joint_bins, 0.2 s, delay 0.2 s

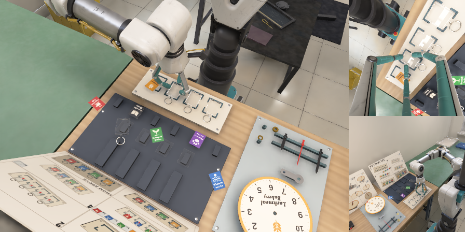R joints 93 35 -93 122 -84 88 -97, 318 -46 24, -21 -1 -98, 98 5 -21, 32, tips 0 -19 198, 22 10 199, -21 10 199. Torso joints 259. Camera 738 167 644, -45 -23 -87, -51 86 4

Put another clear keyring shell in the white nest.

128 128 128 128 128 128 128 59 128 126 129 133 130 129 123 130 129 128
